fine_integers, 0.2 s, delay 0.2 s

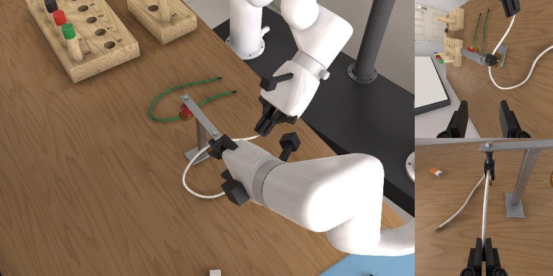R 364 30 70, 79 -1 -61, -7 -99 -9, 4. L 562 108 197, -12 -80 -58, -3 59 -81, 43. Camera 909 468 916, -40 -47 -79, -74 68 -3
36447,3030,7022,-27769,1619,-13597,438,56238,10819,19682,-361,-26929,13696,4306

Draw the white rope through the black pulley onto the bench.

35411,3298,3930,-28379,760,-13853,44,56368,12163,20975,35,-26993,13709,4606
